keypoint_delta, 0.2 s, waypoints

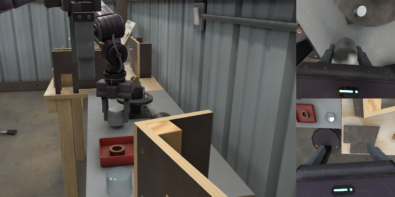R -98 82 425, 0 100 0, 31 0 -95, 110. L -101 349 870, 0 100 0, 98 0 -20, 56. Base. Camera 382, 0 31 95, 100 -1 0

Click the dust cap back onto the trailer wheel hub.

R500500500 L501466503489499503513499498 B500500500
